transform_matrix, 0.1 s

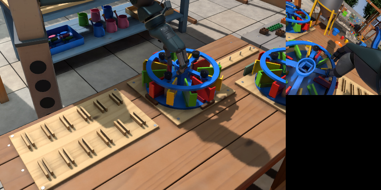R 321 -468 140, 16 1 -99, 27 -96 3, 38, tips 14 20 124, 21 73 125, 4 73 125. Base. Camera -47 -1188 680, 26 73 -64, 94 -33 0
matrix: 0.950 0.270 0.157 0.321 0.271 -0.962 0.010 -0.468 0.154 0.033 -0.988 0.140; gripper: 0.038; thumb: 0.014 0.020 0.124; index: 0.021 0.073 0.125; middle: 0.004 0.073 0.125
base: 0.000 0.000 0.000

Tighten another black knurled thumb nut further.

matrix: 0.857 0.515 0.015 0.359 0.515 -0.856 -0.036 -0.479 -0.006 0.039 -0.999 0.140; thumb: 0.015 0.020 0.124; index: 0.021 0.074 0.125; middle: 0.004 0.073 0.126
